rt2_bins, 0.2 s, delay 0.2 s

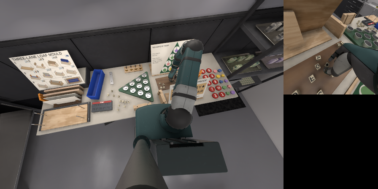R 484 -178 47, -15 -39 -91, -58 78 -24, 15, tips 15 25 124, 15 68 125, 7 43 73. Base. Head -3 68. Camera -4 170 893, 37 -2 -93, -5 -100 0

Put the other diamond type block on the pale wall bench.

0 128 128 124 128 128 128 249 128 132 128 129 124 128 128 128 126 128 128 128 128 128
